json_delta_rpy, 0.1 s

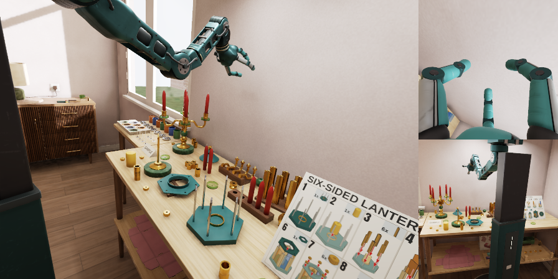R 786 -77 547, 86 -36 -37, 8 -61 79, 72, tips 0 -45 153, 38 22 153, -38 22 153. Base. Camera -175 -594 544, 77 55 -33, 60 -79 9

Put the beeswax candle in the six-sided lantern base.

{"arm": {"position": {"x": 5.2, "y": 22.9, "z": 17.6}, "rotation": {"roll": 3.3, "pitch": -2.5, "yaw": 0.1}}}
